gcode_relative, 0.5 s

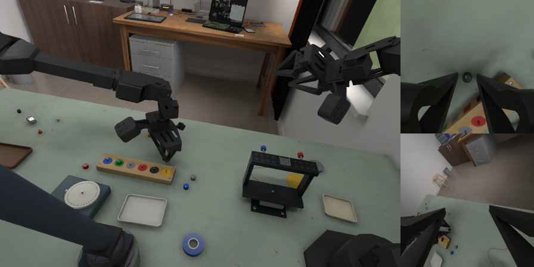R 385 -284 250, 52 65 -55, 41 -76 -50, 66. L 287 -10 15, 1 0 -100, -78 -63 -1, 28. Camera -152 -152 467, 78 8 -62, 17 -98 9

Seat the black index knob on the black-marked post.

T2 G91 G1 X-0.2 Y0.3 Z-1.4 A0.1 B0.1 C0.0 S8.4
